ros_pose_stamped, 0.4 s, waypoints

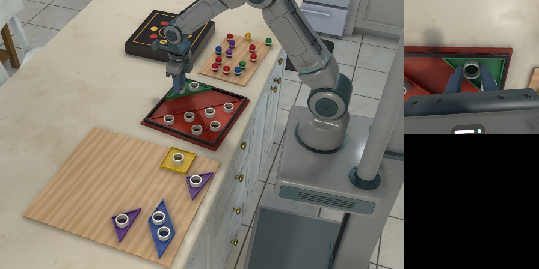R 553 -103 33, 1 1 -100, -12 -99 -1, 33. Base. Camera 142 1175 1096, 18 -70 -69, -97 -25 0
pose: {position: {x: 0.5533, y: -0.1032, z: 0.0326}, orientation: {x: -0.998, y: 0.059, z: -0.004, w: 0.004}}
gripper: {position: 0.0325}
base: {forward: 0.0000, left: 0.0000, turn_left: 0.000}

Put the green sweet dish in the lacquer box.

pose: {position: {x: 0.5532, y: -0.1035, z: 0.0325}, orientation: {x: -0.998, y: 0.059, z: -0.004, w: 0.004}}
gripper: {position: 0.0475}
